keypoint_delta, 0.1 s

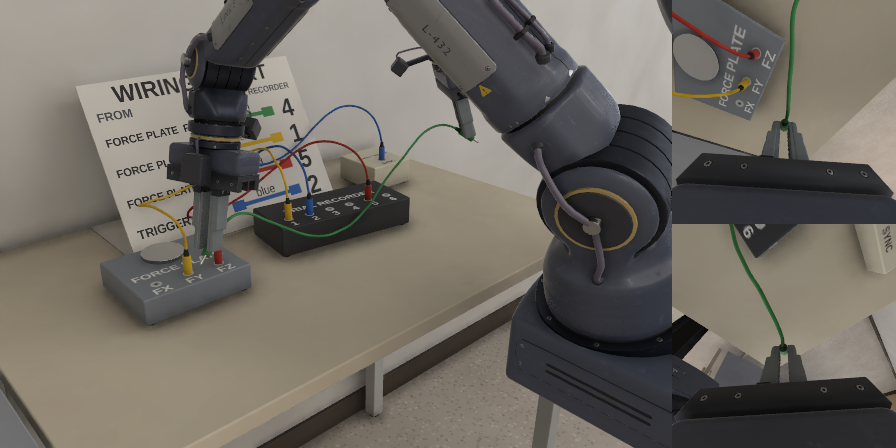R 231 323 1150, 30 95 3, -9 0 100, 10. L -168 364 779, -11 97 -21, 89 0 -46, 10. Base. Camera 488, 0 40 92, 100 1 0

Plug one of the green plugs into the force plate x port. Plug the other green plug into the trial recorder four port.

R492479492472507502478507482 L482485485507504529523504516 B500500500
